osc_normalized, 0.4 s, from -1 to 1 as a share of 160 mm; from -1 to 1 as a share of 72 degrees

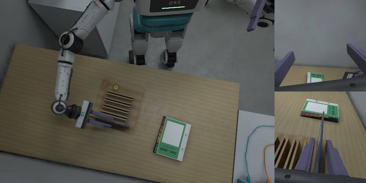R 608 -340 139, 30 80 -53, 94 -35 1, 27. L 383 263 518, 87 -48 -7, -43 -83 37, 128. Base. Camera 646 -198 1106, -19 1 -98, 8 100 0

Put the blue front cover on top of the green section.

[-0.001, 0.005, -0.036, 0.000, 0.000, 0.000, 0.58, 0.000, 0.000, 0.000, 0.000, 0.000, 0.000, -1.00, 0.000, 0.000, 0.000]
